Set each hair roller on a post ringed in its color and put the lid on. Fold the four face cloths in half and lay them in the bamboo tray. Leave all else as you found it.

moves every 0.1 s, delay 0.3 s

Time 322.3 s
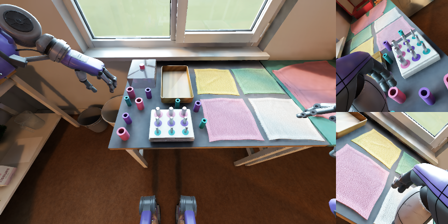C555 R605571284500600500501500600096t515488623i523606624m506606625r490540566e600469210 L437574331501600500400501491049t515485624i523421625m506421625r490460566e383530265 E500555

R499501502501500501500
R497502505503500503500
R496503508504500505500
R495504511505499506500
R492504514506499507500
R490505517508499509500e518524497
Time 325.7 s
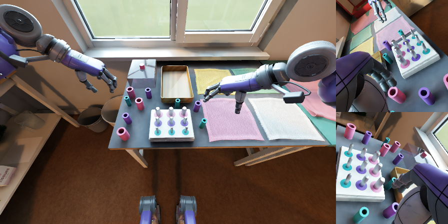C555 R549580316500600500414500550096t515488623i523606624m506606625r490540566e621534251 L437574331500600500400500491049t515485624i523421625m506421625r490460566e383530265 E500555

R498505500t500502501i500495501m500498500
R495510500500501500500t500507501i500489501m500492500
R492517500500503499500t500511501i500486501m500488500
R488524500500504500500t500512501i501488500m500488500
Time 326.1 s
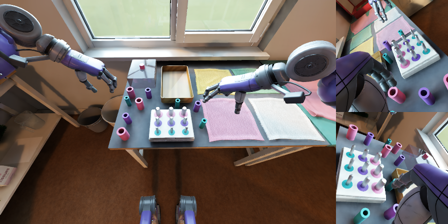C555 R548580315500600500413499550096t515488623i523605624m506606625r490540566e621534251 L437574331500600500400500491049t515485624i523421625m506421625r490460566e383530265 E500555

R486531499500504500500t500512500i501489500m500488500
R487535499500504500500t500512500i500489500m500488500
R490534499500503500500t500512500i500490500m500488500e495511506
R495529499t500510500i500495500m500495500
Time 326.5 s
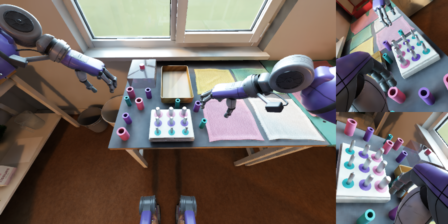C555 R544589315500600500416500554075t515501625i524589626m506593625r490540566e619537253 L437574331500600500400500491049t515485624i523421625m506421625r490460566e383530265 E500555

R499524500t500503500i500497500m500495500
R500520500t500503500i500499500
R500516500t500502500i500497500r500500499
R500512500t500512499i499494499m500494499r500500497
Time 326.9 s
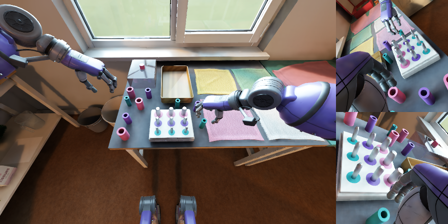C555 R541603315500600499417501556050t515515625i524578626m506581625r490540566e617542255 L437574331500600500400500491049t515485624i523421625m506421625r490460566e383530265 E500555

R500507500t500501500i500501500m501499500r499500500
Ri500503500r500500501
hold
Rm500501500
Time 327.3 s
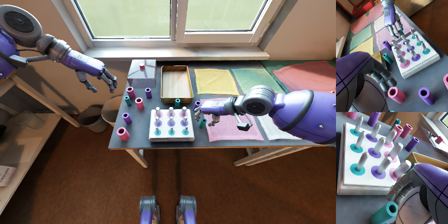C555 R541609315500600500417500556042t515519624i524574625m506577625r490540565e616545256 L437574331500600500400500491049t515485624i523421625m506421625r490460566e383530265 E500555

Rt500503500i500497500m500497500
Rt500506500i500495500m500495500
Ri500495500m500495500
Rt500505500i500495500m500495500
Rt500504500i500495500m500495500
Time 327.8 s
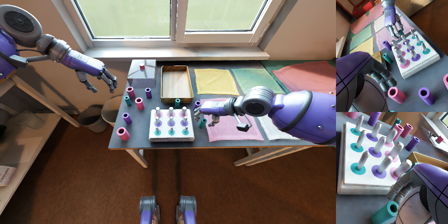C555 R541610315500600500417500556042t515519625i524576625m507575625r490540566e616546256 L437574331500600500400500491049t515485624i523421625m506421625r490460566e383530265 E500555

Rt500504500i500495500m500495500
Rt500505500i500495500m500495500
Rt500505500i500495500m500495500
Rt500505500i500495500m500495500
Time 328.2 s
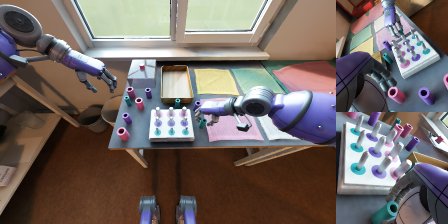C555 R541609315500600500417500556030t515524625i524570625m507569625r490540566e616546256 L437574331500600500400500491049t515485624i523421625m506421625r490460566e383530265 E500555

Rt500505500i500495500m500495500
Rt500500499i500500499m500495500
Rt500504499i500498499m500499499
Rt501509497i499496499m499498498r500500499
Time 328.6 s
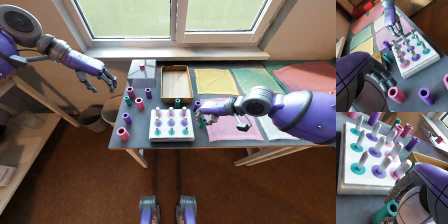C555 R541609315500600500417500556020t515529625i524564626m507563625r490540566e616546256 L437574331500600500400500491049t515485624i523421625m506421625r490460566e383530265 E500555

Rt501511497i499495499m499498498r500500497
Rm500497499
Rt500508498r500500497
Ri499494498m500496499r500500497
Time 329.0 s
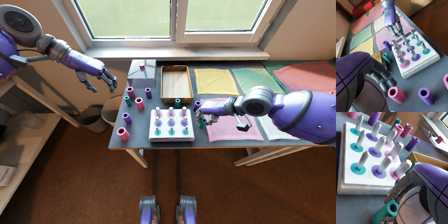C555 R541609315500600500417500556017t515530624i524564626m506562625r490540565e616546256 L437574331500600500400500491049t515485624i523421625m506421625r490460566e383530265 E500555

Rt501508498r500500497
hold
R500499500t501509498r500501497
R500495500
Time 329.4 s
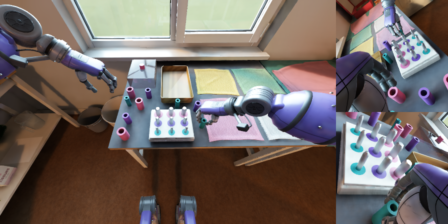C555 R541609315500600500417500556017t515531624i524563625m506561625r490540561e616546256 L437574331500600500400500491049t515485624i523421625m506421625r490460566e383530265 E500555

R500490500
R500482500r500501498
R500474500
R500466500500501500500
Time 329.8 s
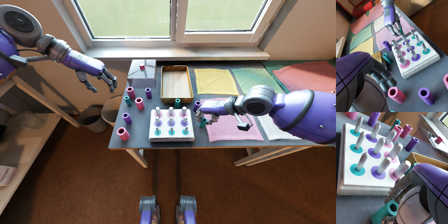C555 R541608315500600500417500556017t515530624i524563625m506561625r490541558e616545256 L437574331500600500400500491049t515485624i523421625m506421625r490460566e383530265 E500555

R497461499
R488463494
R477469488
R468483484e493500517
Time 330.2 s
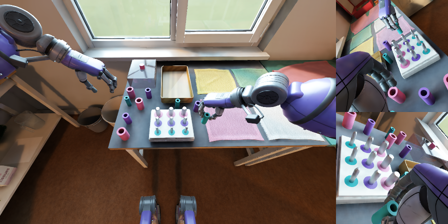C555 R541596315500600500418500557017t515530624i524563625m506561625r490542556e618542255 L437574331500600500400500491049t515485624i523421625m506421625r490460566e383530265 E500555

R465496483t501511497r499501499
R468502484t501512497i499493498m500496498
R473503486
R481502490
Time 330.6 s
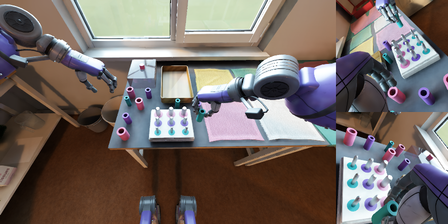C555 R530585310500600500418500557017t515530624i524563625m506561625r490542556e616539260 L437574331500600500400500491049t515485624i523421625m506421625r490460566e383530265 E500555

R488501494t501510498i499494499m500497499
R494500497t501508498
Rr500500501
Rm500497499
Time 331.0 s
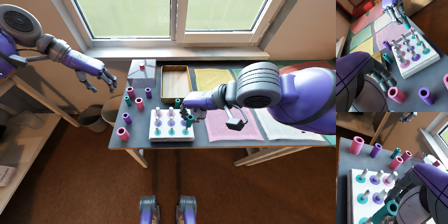C555 R520586304500600500418500557016t515531624i524563625m506561625r489543555e611544267 L437574331500600500400500491049t515485624i523421625m506421625r490460566e383530265 E500555

hold
hold
R501501500500500501500
R501501500499500502500
R501501500499500502500
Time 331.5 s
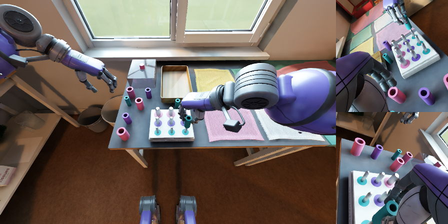C555 R519586304500600500418500557017t515530625i524563626m506561625r489543556e610544268 L437574331500600500400500491049t515485624i523421625m506421625r490460566e383530265 E500555

R501502500499500502500
R501503500499500502500
R501503500499500502500
R501505500
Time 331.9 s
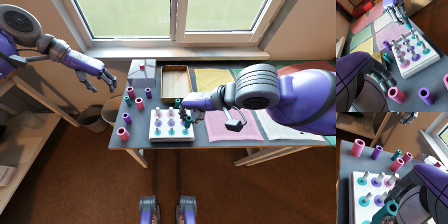C555 R519586304499600499418499557017t515530625i524563626m506561625r489543556e611544267 L437574331500600500400500491049t515485624i523421625m506421625r490460566e383530265 E500555

R501507500
R500508500
R500509500
R500511500
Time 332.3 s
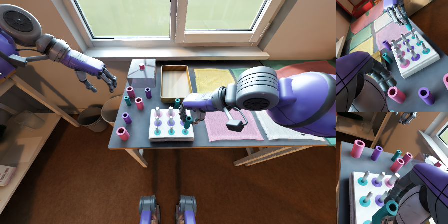C555 R519588304496600498418498557017t515530625i524563626m506561625r489543556e611545265 L437574331500600500400500491049t515485624i523421625m506421625r490460566e383530265 E500555

R500513500
R500515500
R500515500
R500513499
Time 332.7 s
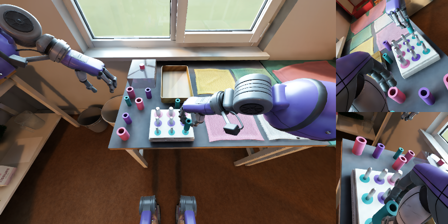C555 R519591304496600498418498557017t515530625i524563626m506561625r489543556e611547265 L437574331500600500400500491049t515485624i523421625m506421625r490460566e383530265 E500555

R500510500
R500506500
hold
hold
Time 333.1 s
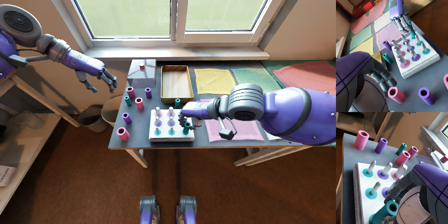C555 R519598304496600497418498557017t515530625i524563626m506561625r489543556e611549264 L437574331500600500400500491049t515485624i523421625m506421625r490460566e383530265 E500555

hold
Rt501504499i499497499m500499499
Rt499500500i500499500m500499500
Rt500499500i500501500m500501500
Rt500499500i500502500m500502500
